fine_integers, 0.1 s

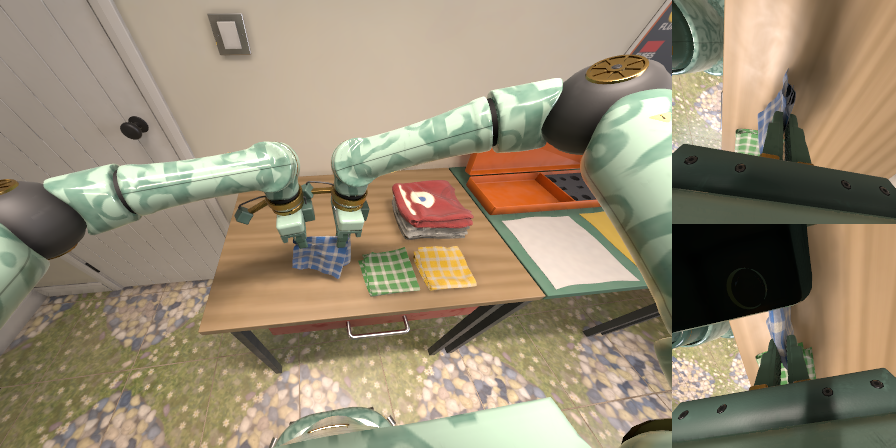R 477 -67 925, -1 10 -99, 100 1 -1, 9. L 482 23 929, 1 -12 -99, 100 1 1, 5. Base. Head -8 48. Camera 150 -11 1347, 67 -9 -74, -14 -99 0
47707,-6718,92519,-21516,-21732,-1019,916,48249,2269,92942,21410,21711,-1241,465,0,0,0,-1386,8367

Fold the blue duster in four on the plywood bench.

47963,-6748,92366,-21490,-21714,-970,609,48512,2283,92793,21445,21726,-1284,0,-591,43,-8,-1392,8371
